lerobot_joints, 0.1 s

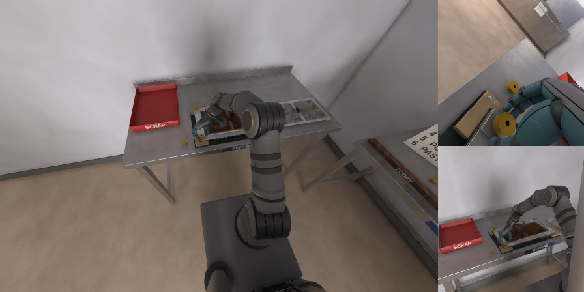R joints 8 40 15 85 32 59 -105, 511 133 38, 0 0 -100, -2 100 0, 34, tips 13 15 104, 20 62 106, 6 61 106. Torso joints 523. Base. Head -12 54. Camera 11 144 630, 57 -12 -81, -20 -98 0
{"j1.pos": 7.7, "j2.pos": 39.9, "j3.pos": 15.4, "j4.pos": 84.9, "j5.pos": 32.0, "j6.pos": 58.7, "j7.pos": -104.7, "grip.pos": 42, "thumb_x.pos": 12.8, "thumb_y.pos": 15.2, "thumb_z.pos": 104.3, "index_x.pos": 20.0, "index_y.pos": 62.2, "index_z.pos": 105.6, "middle_x.pos": 5.5, "middle_y.pos": 61.0, "middle_z.pos": 105.6, "t1.pos": 523.1, "forward.pos": 0.0, "left.pos": 0.0, "turn_left.pos": 0.0, "pan.pos": -11.6, "tilt.pos": 54.4}

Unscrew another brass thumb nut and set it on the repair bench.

{"j1.pos": 7.7, "j2.pos": 39.9, "j3.pos": 15.4, "j4.pos": 85.0, "j5.pos": 32.1, "j6.pos": 58.6, "j7.pos": -104.5, "grip.pos": 31, "thumb_x.pos": 12.8, "thumb_y.pos": 19.2, "thumb_z.pos": 104.3, "index_x.pos": 20.0, "index_y.pos": 56.2, "index_z.pos": 105.6, "middle_x.pos": 5.5, "middle_y.pos": 55.0, "middle_z.pos": 105.6, "t1.pos": 523.1, "forward.pos": -0.1, "left.pos": 0.1, "turn_left.pos": 0.0, "pan.pos": -11.7, "tilt.pos": 54.4}
